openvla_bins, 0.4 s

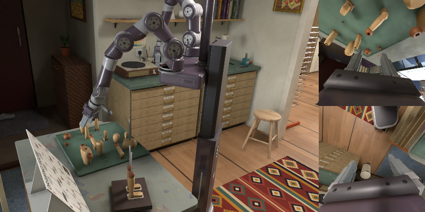R 6 -302 1863, -4 92 39, -38 34 -86, 94. L -397 91 1435, -47 75 47, -34 33 -88, 53. Base. Camera 799, 4 -92 -39

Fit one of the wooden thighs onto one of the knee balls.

128 128 128 128 128 128 255 98 107 192 127 143 126 144 128 128 128
